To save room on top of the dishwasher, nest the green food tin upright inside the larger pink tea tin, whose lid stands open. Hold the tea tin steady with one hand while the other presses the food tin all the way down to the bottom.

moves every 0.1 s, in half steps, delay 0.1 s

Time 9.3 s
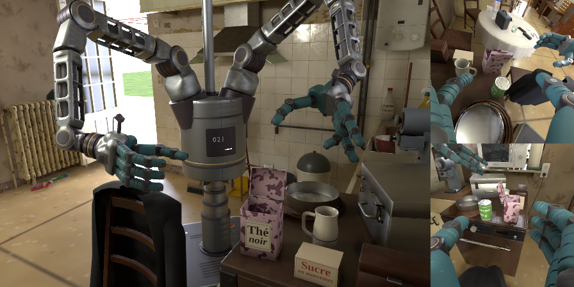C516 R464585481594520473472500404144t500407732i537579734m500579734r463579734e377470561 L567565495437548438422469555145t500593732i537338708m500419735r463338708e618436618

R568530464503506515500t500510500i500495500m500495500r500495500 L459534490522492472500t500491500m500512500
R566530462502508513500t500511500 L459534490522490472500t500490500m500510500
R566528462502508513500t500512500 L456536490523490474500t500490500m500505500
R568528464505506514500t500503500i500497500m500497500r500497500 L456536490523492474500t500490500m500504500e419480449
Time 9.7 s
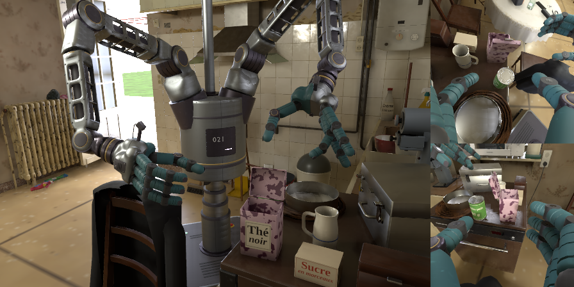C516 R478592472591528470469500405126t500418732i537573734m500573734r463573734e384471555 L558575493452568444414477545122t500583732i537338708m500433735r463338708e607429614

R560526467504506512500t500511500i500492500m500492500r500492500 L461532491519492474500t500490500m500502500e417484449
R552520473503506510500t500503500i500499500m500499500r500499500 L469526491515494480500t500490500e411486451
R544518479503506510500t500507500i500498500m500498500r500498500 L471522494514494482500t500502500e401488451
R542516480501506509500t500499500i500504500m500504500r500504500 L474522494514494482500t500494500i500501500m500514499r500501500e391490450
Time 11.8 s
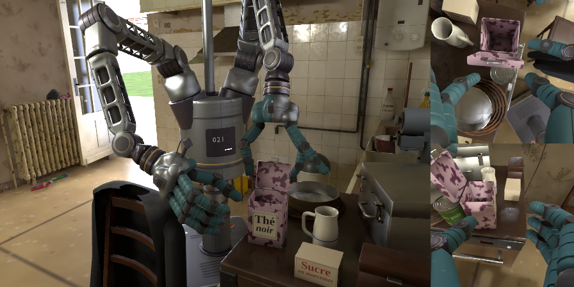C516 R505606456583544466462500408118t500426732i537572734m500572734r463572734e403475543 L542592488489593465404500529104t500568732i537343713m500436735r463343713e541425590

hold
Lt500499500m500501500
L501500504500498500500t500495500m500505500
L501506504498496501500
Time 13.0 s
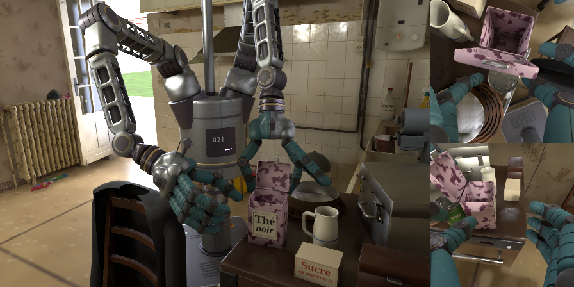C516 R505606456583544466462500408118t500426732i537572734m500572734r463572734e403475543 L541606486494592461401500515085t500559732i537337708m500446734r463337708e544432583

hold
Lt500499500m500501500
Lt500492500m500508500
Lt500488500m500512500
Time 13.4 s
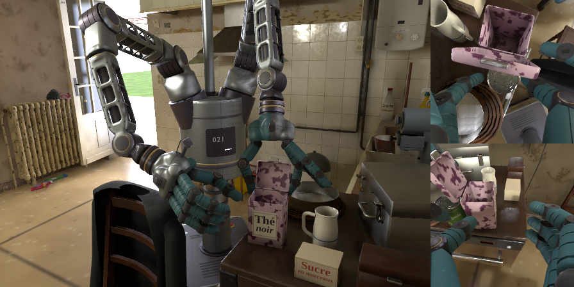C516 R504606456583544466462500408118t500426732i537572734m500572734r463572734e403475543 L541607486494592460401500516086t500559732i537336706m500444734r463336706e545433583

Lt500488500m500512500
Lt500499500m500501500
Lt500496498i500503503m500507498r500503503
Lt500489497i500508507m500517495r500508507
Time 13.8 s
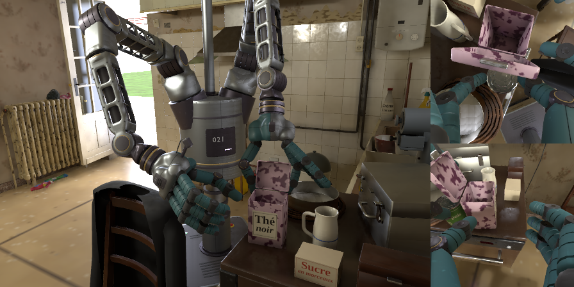C516 R504606456583544466462500408118t500426732i537572734m500572734r463572734e403475543 L541607486494592460401500516070t500551733i537336707m500452735r463336707e545433583

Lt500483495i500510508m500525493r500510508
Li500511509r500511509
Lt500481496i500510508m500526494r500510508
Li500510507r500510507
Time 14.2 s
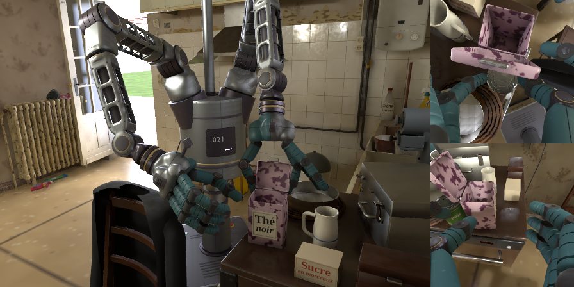C516 R505606456583544466462500408118t500426732i537572734m500572734r463572734e403475543 L541607486494592461401500516067t500550731i537346715m500454734r463346715e545433583

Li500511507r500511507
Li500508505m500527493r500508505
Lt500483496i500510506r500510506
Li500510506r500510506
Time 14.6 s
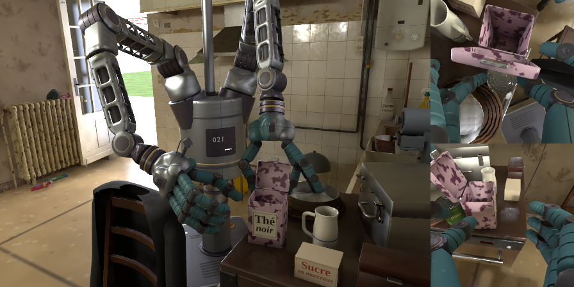C516 R504606456583544466462500408118t500426732i537572734m500572734r463572734e403475543 L541607486494592461401500516067t500549731i537358723m500454734r463358723e545433583

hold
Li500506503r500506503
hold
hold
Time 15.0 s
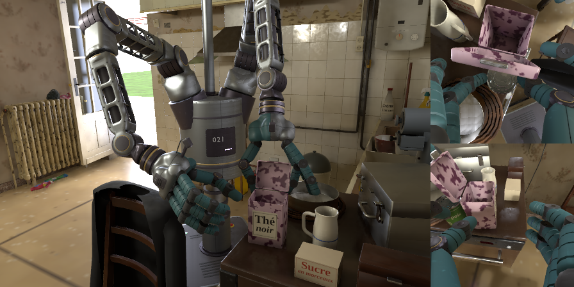C516 R504606456583544466462500408118t500426732i537572734m500572734r463572734e403475543 L541607486494592461401500516067t500549731i537369730m500454734r463369730e545433583

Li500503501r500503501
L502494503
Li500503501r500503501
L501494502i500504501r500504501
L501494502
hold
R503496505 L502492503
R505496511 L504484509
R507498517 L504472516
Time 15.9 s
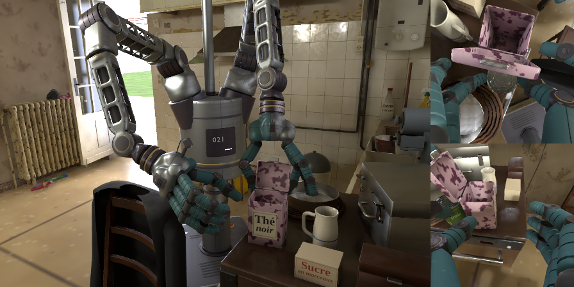C516 R505606456583544466462500408118t500426732i537572734m500572734r463572734e403475543 L541607486494592461401500516067t500549731i537376732m500454734r463376732e545433583

R510498525500498500500 L504452526
R513498528e509502496 L506428533
R515498528 L507408534
R515500528 L507396530
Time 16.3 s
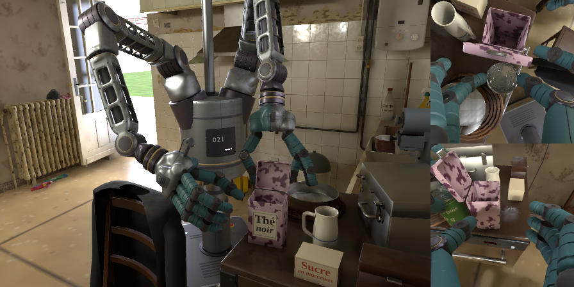C516 R506607460583544467463500407118t500426732i537572734m500572734r463572734e403474544 L542598491494591460401500516067t500549731i537376732m500454734r463376732e545425590

R514502527500498500500 L504390522502502499500
R513502528 L503388515
R514500527 L504386512502502499500
R513500525498498501500 L503386510502502499500
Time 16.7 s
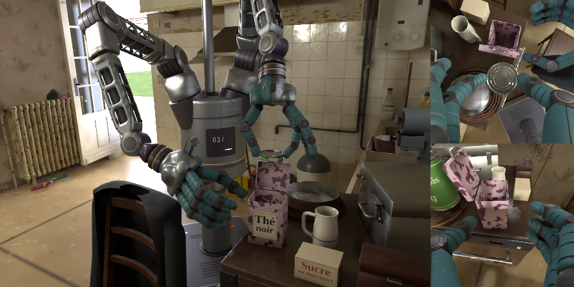C516 R509608466584543467463500407118t500426732i537572734m500572734r463572734e402474544 L543576495493591460401500517067t500549731i537376732m500454734r463376732e538413605

R512498523 L501390502502504499500
R508498519 L498398484502504499500
R505498511 L494414457502506499500e464506494
L489438434502508499500e467522464
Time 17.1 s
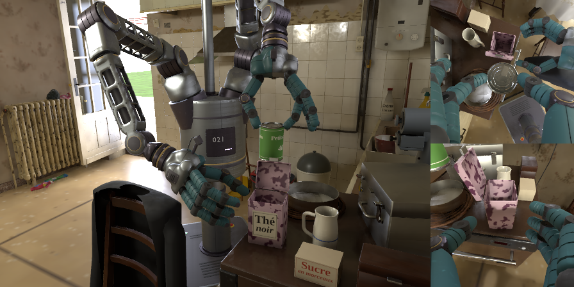C516 R511608470584544467464499407118t500426732i537572734m500572734r463572734e401474544 L543553495492591460402499519067t500549731i537376732m500454734r463376732e532406618

L487464416500508497500e477536440
L485484414499506498500e487544433
L487490423497506500500e493542439
L491492440496506501500e500536448
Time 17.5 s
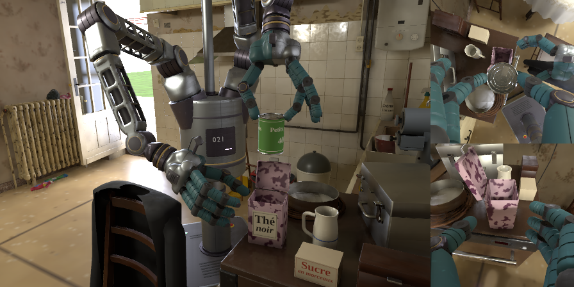C516 R512609470584544467464499407118t500426732i537572734m500572734r463572734e402474544 L539545478490592463403500525067t500549731i537376732m500454734r463376732e527412608

L494490460
L498492477494502502500
L500492493
L500492500
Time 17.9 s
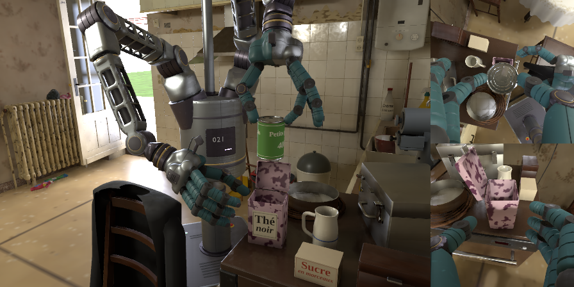C516 R512608470584544468464500407118t500426732i537572734m500572734r463572734e402474544 L538545468489592463404500528067t500549731i537376732m500454734r463376732e526417601

hold
hold
R507500500t500504500i500496500m500496500r500496500
R518504497t500505500i500495500m500495500r500495500
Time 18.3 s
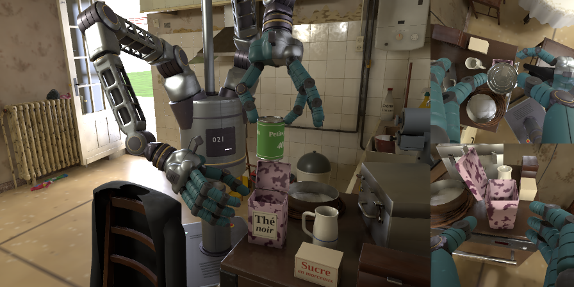C516 R512608470584544468464500407118t500426732i537572734m500572734r463572734e401474544 L537545467489592462404500528067t500549731i537376732m500454734r463376732e527417601

R531510492i500495500m500495500r500495500
R541516488500502500500t500501500i500499500m500499500r500499500
R548522485t500505500i500497500m500497500r500497500
R550524484t500502500i500498500m500498500r500498500
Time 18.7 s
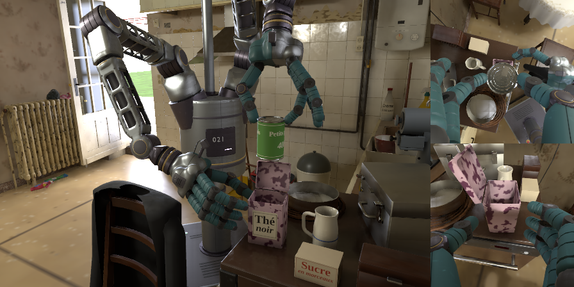C516 R517611468584543468464500407110t500429732i537568734m500568734r463568734e405478541 L537545467489592462404500528067t500549731i537376732m500454734r463376732e527417601

R548520485t500505500i500497500m500497500r500497500
R542516487t500510499i500494500m500494500r500494500
R531510492t500501500i500499500m500499500r500499500
R520506498t500498500i500501500m500501500r500501500
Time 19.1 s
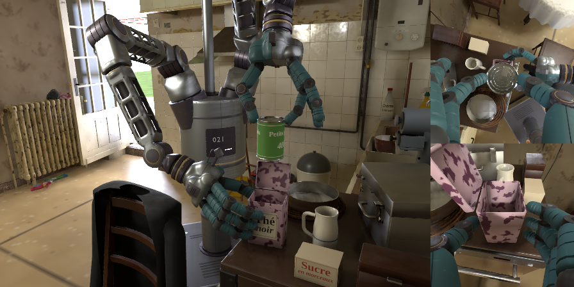C516 R527617464584543468464500407102t500434732i537565734m500565734r463565734e411485537 L537545467489592462404500528067t500549731i537376732m500454734r463376732e527417601

R509500499
L501494504
hold
Rt500503500i500497500m500497500r500497500
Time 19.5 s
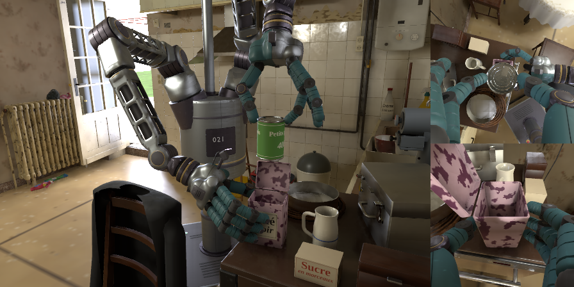C516 R530618463584544467464500407104t500433732i537565734m500565734r463565734e412487537 L537545467489592462404500528067t500549731i537376732m500454734r463376732e527417601

Rt500509500i500491500m500491500r500491500
Rt500512500i500488500m500488500r500488500
Rt500512500i500488500m500488500r500488500
Rt500512500i500488500m500488500r500488500
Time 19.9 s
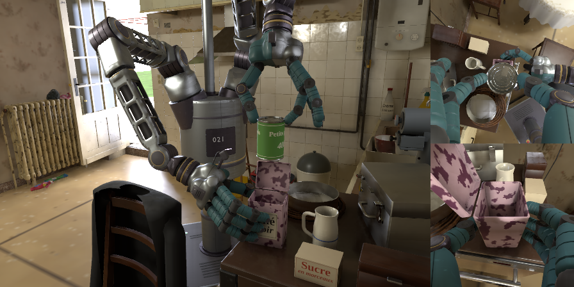C516 R530618463584544467464500407090t500439732i537558734m500558734r463558734e412487537 L537545468489592462404500528067t500549731i537376732m500454734r463376732e527417601

Rt500501500i500501500m500501500r500501500
Rt500507498i500499499m500499499r500499499
Rt500514497i500496499m500496499r500496499
Rt500517497i500492499m500492499r500492499
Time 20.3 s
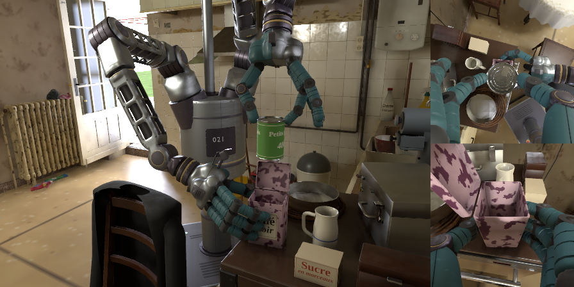C516 R530618463584544467464500407082t500443732i537554735m500554735r463554735e412487537 L537545467489592462404500528067t500549731i537376732m500454734r463376732e527417601

Rt500515497i500492499m500492499
Rt500517497i500489499m500489499r500489499
hold
Rt500518497
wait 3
L500500500
L499510496500502500500
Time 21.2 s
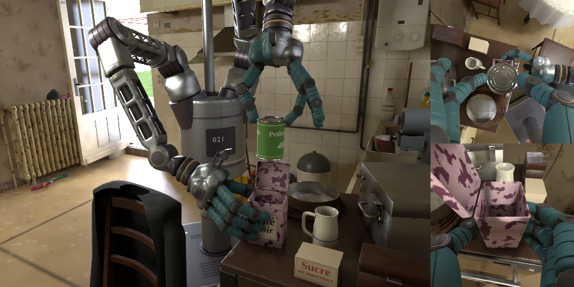C516 R530618463584544467464500407079t500445732i537553735m500553735r463553735e412487537 L537545467489592462404500528067t500549731i537376732m500454734r463376732e527417601

L497528490
L498544487497504500500
L494560485497506500500
L495568486498506501500
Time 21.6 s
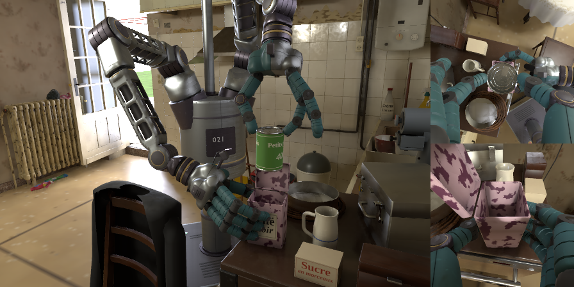C516 R530618463584544467464500407079t500445732i537553735m500553735r463553735e412487537 L536554464488592462405500530067t500549731i537376732m500454734r463376732e527420597

R502496503 L497564490498506501500
L502552496497506500500
L502534503
L501518504498502501500
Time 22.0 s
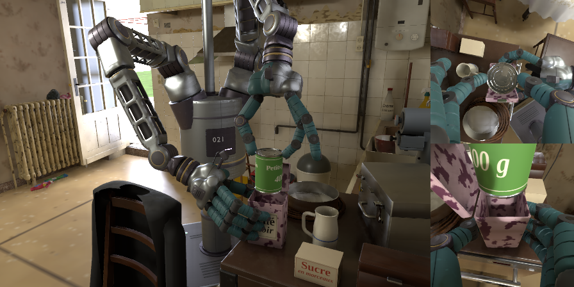C516 R530618463584544467464500407079t500445732i537553735m500553735r463553735e412487537 L535568462487592463406500535067t500549731i537376732m500454734r463376732e529427589

L501502504
hold
L501492504
hold
L502494503
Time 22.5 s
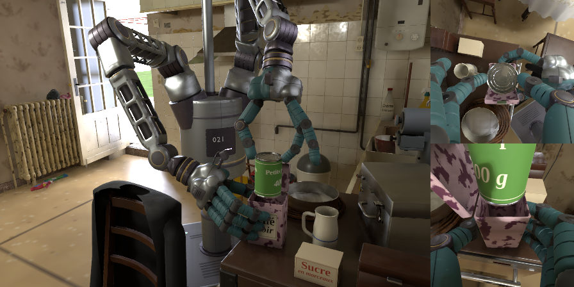C516 R530618463584544467464500407079t500445732i537553735m500553735r463553735e412487537 L535570462486592462406500535067t500549731i537376732m500454734r463376732e531428588

L504500502
L506508501
L504514502
L502520503
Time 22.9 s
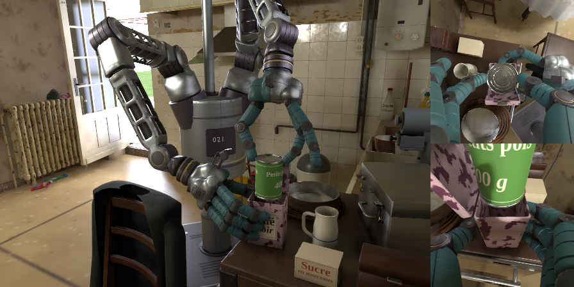C516 R530618463584544467464500407079t500445732i537553735m500553735r463553735e412487537 L536572461486592463406500535067t500549731i537376732m500454734r463376732e531429587

L502530503e498526477
L502542503
L502550503
L502554503
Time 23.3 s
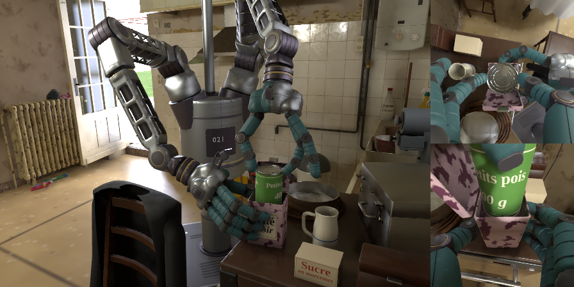C516 R530618463584544467464500407079t500445732i537553735m500553735r463553735e412487537 L536581461486592463406500535067t500549731i537376732m500454734r463376732e531433584

L503556505
L501550504
L501538504
L501522504
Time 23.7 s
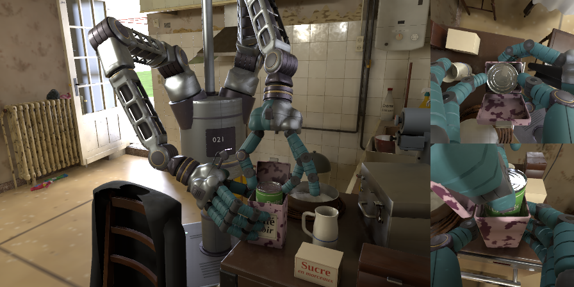C516 R530618463584544467464500407079t500445732i537553735m500553735r463553735e412487537 L536594461486592463406500535067t500549731i537376732m500454734r463376732e534439578

L503506505
hold
hold
hold
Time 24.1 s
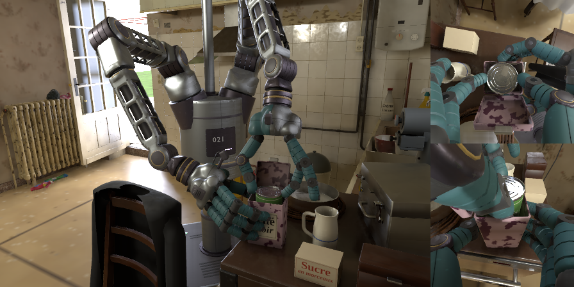C516 R530618463584544467464500407079t500445732i537553735m500553735r463553735e412487537 L536596461486592462406500535067t500549731i537376732m500454734r463376732e535440577

L501498504t500488498m500521495
Lt500496500m500507499
Lt500501500m500499500
Lt500501500
L502498503t500501499m500498500
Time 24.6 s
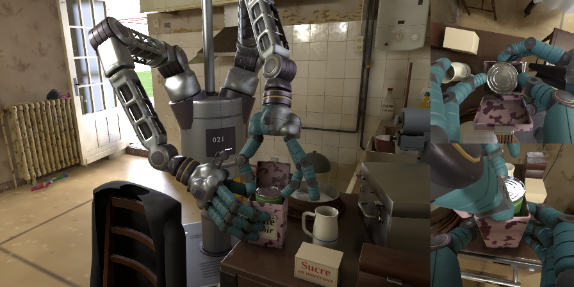C516 R530618463584544467464500407079t500445732i537553735m500553735r463553735e412487537 L536596462487592462406501535070t500551732i537376732m500453734r463376732e535440577

Lt500502499m500497500
Lt500502500m500496501
Lt500502500m500495500
Lm500495501
Lm500495501
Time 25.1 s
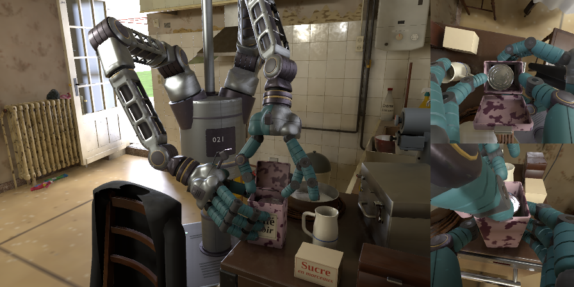C516 R530618463584544467464500407079t500445732i537553735m500553735r463553735e412487537 L536596462486592462406500535072t500552731i537376732m500452734r463376732e535440577

Li500483492m500498500r500483492
L501494502t500501500i500478488r500478488
L501492502i500478487r500478487
L501488502t500501501i500479486r500479486
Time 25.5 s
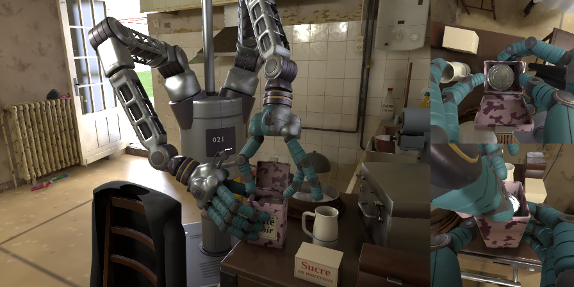C516 R530618463584544467464500407079t500445732i537553735m500553735r463553735e412487537 L536596462486592462406500535077t500553731i537363726m500448734r463363726e535440577

L500486503t500498501i500479485m500502501r500479485
L500490503502500499500t500492501m500508501
L501494502504500499500t500488500m500511500
L501496502506500498500t500488500m500512500
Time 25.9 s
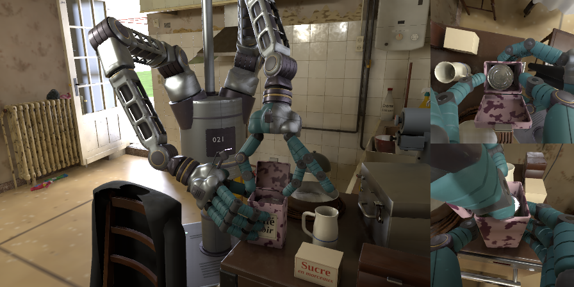C516 R530618463584544467464500407079t500445732i537553735m500553735r463553735e412487537 L536595462486592463406500535073t500552732i537338709m500450735r463338709e534440577

L501494502506500498500t500487500m500512500
L497496502506500498500t500488500m500512500
L498494501505500497500t500488500m500512500
L500496503503500498500t500487500m500512500
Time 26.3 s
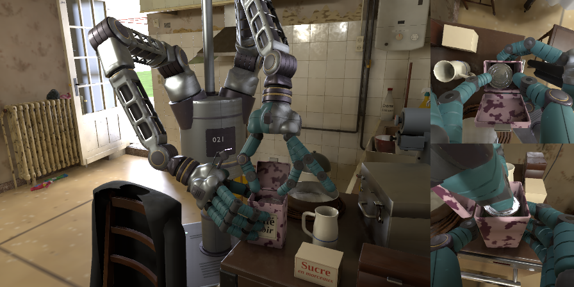C516 R530618463584544467464500407079t500445732i537553735m500553735r463553735e412487537 L535594461487594467406499535044t500537732i537336707m500465735r463336707e530442576

L501496502503500498500t500499500m500501500
Lt500494498i500502502m500508497r500502502
Lt500497500i500500499m500503500r500500499
Lt500495500
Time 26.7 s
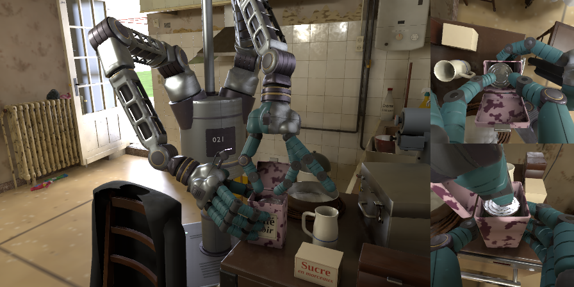C516 R530618463584544467464500407079t500445732i537553735m500553735r463553735e412487537 L535594461489595470406500535028t500529732i537336707m500473734r463336707e527443576

L501498504500500500500i500499499m500502502r500499499
L501500504t500497499i500497497m500505498r500497497
L501502502t500490496i500499499m500516494r500499499
L501506502t500498499i500496496m500504498r500496496
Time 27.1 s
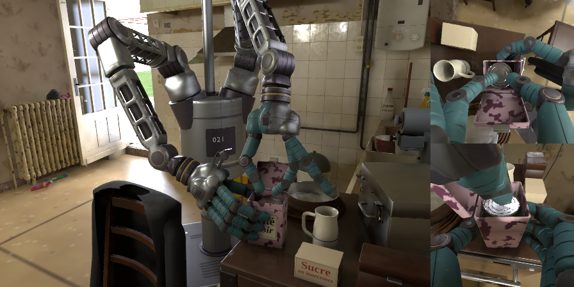C516 R530618463584544467464500407079t500445732i537553735m500553735r463553735e412487537 L535595462489595470406500535018t500524732i537340711m500478735r463340711e527443576

L502508503t500495498i500499499m500508498r500499499
L502510503t500504503i500494494m500492504r500494494
L502512503t500504502
L500512503i500494494r500494494
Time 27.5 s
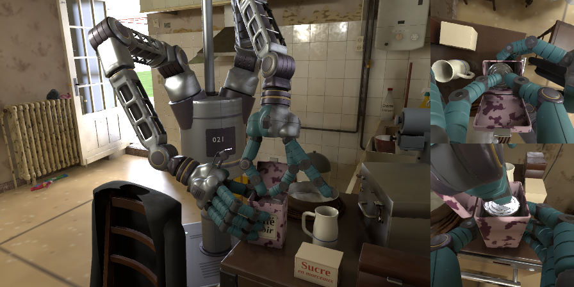C516 R530618463584544467464500407079t500445732i537553735m500553735r463553735e412487537 L535597461489595470406500535005t500520730i537344713m500486732r463344714e527445575

L501512504i500496497r500496497
L502510503r500496497
L504510502
L501506502i500494494r500494494
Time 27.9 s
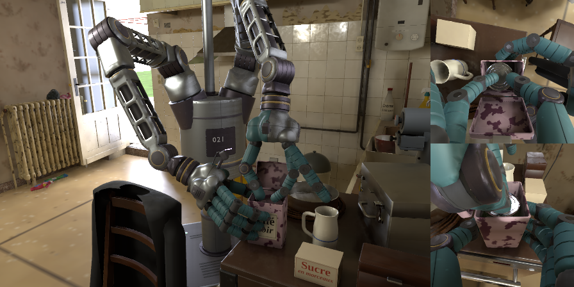C516 R530618463584544467464500407079t500445732i537553735m500553735r463553735e412487537 L535601462489595470406500535016t500523732i537343713m500479735r463343713e528447574

L502504503i500494494r500495495
Li500494494
Lt500501501i500496496
hold
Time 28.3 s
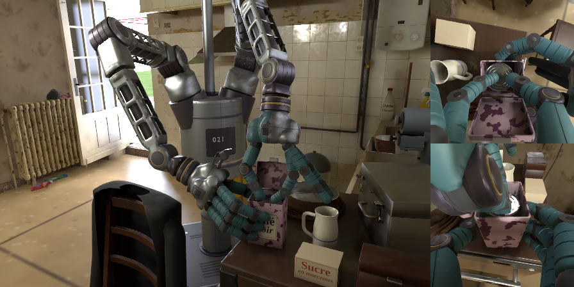C516 R530618463584544467464500407079t500445732i537553735m500553735r463553735e412487537 L535601461488595470406500535015t500523731i537342712m500479735r463337707e528447573

Li500496496
Li500496496
Li500492492
Li500491492
L502496503t500502502
Rt500513498i500492499m500492499r500492499 L502482503t500505502m500497500
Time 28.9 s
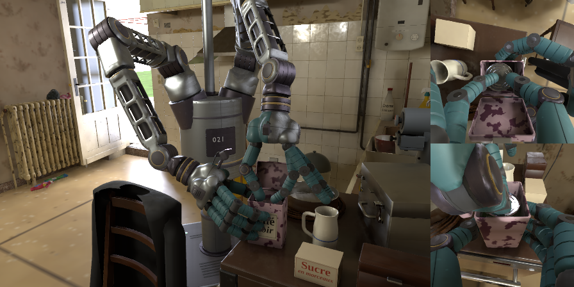C516 R530618463584544467464500407079t500445732i537553735m500553735r463553735e412487537 L535601461488595470406499535015t500523731i537343713m500479735r463336707e528447573

Rt500504500i500497500m500497500r500497500 L502458503t500511501i500494494m500491500
Rt500499500i500501500m500501500r500501500 L502434506t500514500i500494494m500486500e484478516
Rt500499500i500502500m500502500 L504414509t500516499m500483500e486468525
Rt500499500i500502500m500502500r500502500 L503400510498500501500t500517499m500482500e493458532
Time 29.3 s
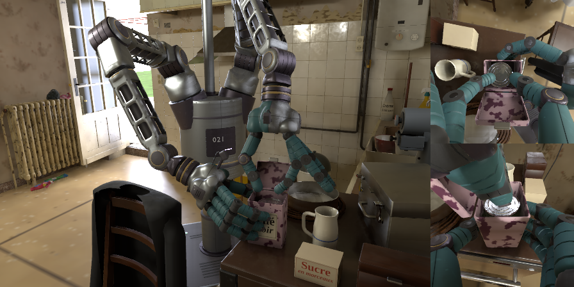C516 R530618463584544467464500407082t500443732i537554735m500554735r463554735e412487537 L535591462489595470406500535036t500534733i537341711m500469735r463336707e527442576

R495492506t500498500i500502500m500502500r500503500 L507394517496500501500t500514499m500485500e502450540
R484486509t500494500i500505500m500505500r500506500 L508396521494502502500m500491500e510448545
R466478514t500488500i500510500m500510500r500511500 L509410523492502503500e514456539
R452470519t500484500i500515500m500515500r500515500 L507428520495500503500e515464531
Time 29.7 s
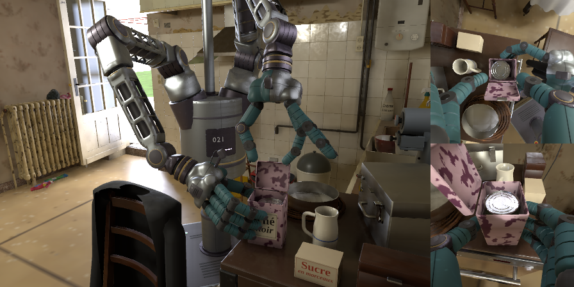C516 R527617464584544467463500407089t500440732i537557735m500557735r463558735e411486537 L536570465488593465406501535068t500549732i537341711m500453735r463336707e528429587

R437466525t500488500 L505450514497500502500e511480519
R427462528 L506468508
R432464529 L503486508
R446466524
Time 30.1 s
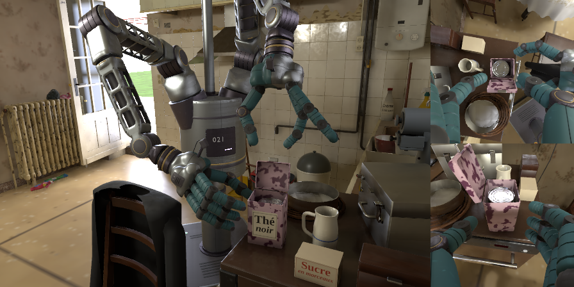C516 R513610470583544466463499407115t500427732i537570735m500570735r463571735e403477543 L537561467486592462406500535069t500550732i537341711m500452735r463336707e530422594

R466476517
R480486510 L504498502498500501500
R492492506
hold
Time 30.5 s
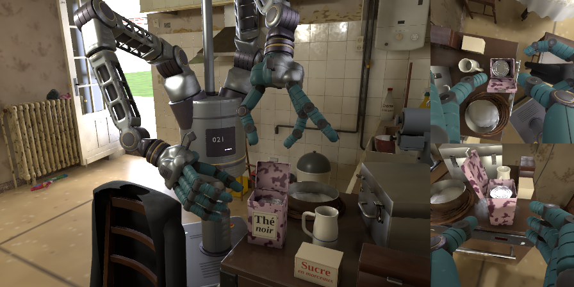C516 R506606472584544467463500407115t500427732i537571735m500571735r463571735e398471547 L537561467486592462406500535069t500550732i537341711m500452735r463336707e531422594

hold
hold
hold
L502496503
hold
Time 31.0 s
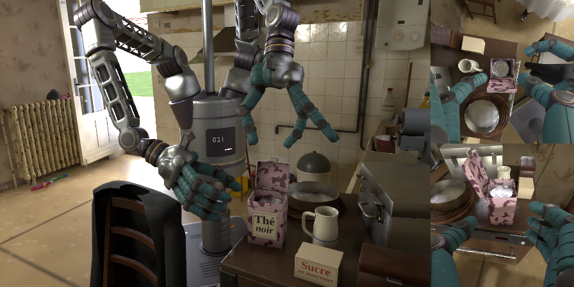C516 R506606472584544467464500407116t500427732i537571735m500571735r463571735e398471547 L537561467486591462406500535069t500550732i537341711m500452735r463336707e531422594

R501496502
hold
hold
hold
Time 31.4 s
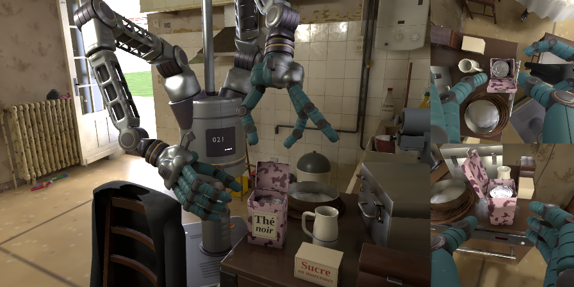C516 R506606472584544467464500407116t500427732i537571735m500571735r463571735e398471547 L537561467486591462406500535069t500550732i537341711m500452735r463336707e531422594

hold
R502496503
hold
hold
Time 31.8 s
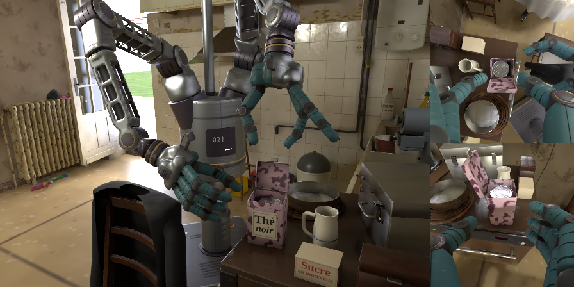C516 R506606472584544467464500407116t500427732i537571735m500571735r463571735e398471547 L537561467486591462406500535069t500550732i537341711m500452735r463336707e531422594

hold
hold
hold
hold
